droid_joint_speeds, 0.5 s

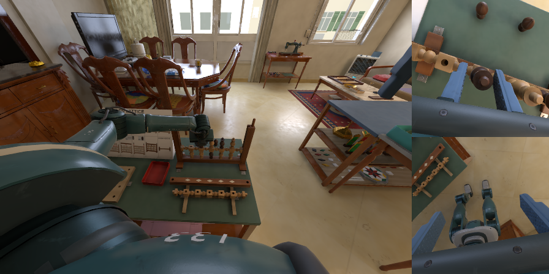R joints 152 27 -121 89 -38 97 -131, 393 -138 590, 0 0 -100, 0 -100 0, 110. L joints 68 52 -86 91 -130 72 -97, 547 341 159, 34 26 -91, 59 -81 -1, 38. Torso joints 485. Base. Head 31 41. Camera 102 44 661, 65 39 -65, 52 -86 0

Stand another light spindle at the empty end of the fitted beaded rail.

[0.00, 0.00, 0.00, 0.00, 0.00, 0.00, 0.00, 0.00, 0.01, 0.15, 0.04, 0.52, -0.02, 0.39, 0.51, 0.65, 0.000, 0.000, 0.000, 0.000, 0.00, 0.00]
